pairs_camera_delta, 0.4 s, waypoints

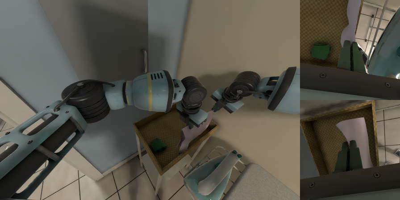R 351 49 539, 5 51 86, 55 70 -45, 2. L 183 117 459, 24 71 66, 52 48 -71, 2. Base. Head 2 40. Camera 1392, 0 -76 -65

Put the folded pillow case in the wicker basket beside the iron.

R: position x=-54 y=+26 z=+130 rotation rx=+7.9 ry=-3.9 rz=+3.2 grip=-2 | L: position x=-52 y=+27 z=+128 rotation rx=+18.7 ry=-9.4 rz=+7.3 grip=-1 | base forward=+0 left=+0 turn_left=+0.0
